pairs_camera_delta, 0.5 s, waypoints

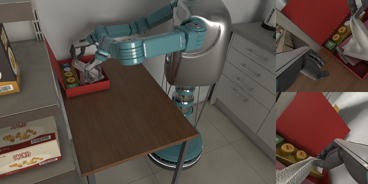R -388 -216 1346, -37 75 54, -91 -20 -35, 4, tips 15 34 125, 22 52 126, 4 54 126. L -230 -74 1175, 13 74 66, 96 -26 11, 22, tips 15 -28 125, 21 -66 126, 4 -66 126. Base. Camera 827, 4 -77 -63

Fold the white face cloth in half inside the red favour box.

R: position x=+0 y=+3 z=+14 rotation rx=+0.1 ry=-0.1 rz=+0.0 grip=-4 thumb thumb_x=+2 thumb_y=+23 thumb_z=-8 index index_x=-2 index_y=-15 index_z=-6 middle middle_x=+1 middle_y=-8 middle_z=-4 | L: position x=+0 y=+0 z=+1 thumb thumb_x=+0 thumb_y=+0 thumb_z=-1 middle middle_x=+0 middle_y=-1 middle_z=+0 | base forward=+0 left=+0 turn_left=+0.0
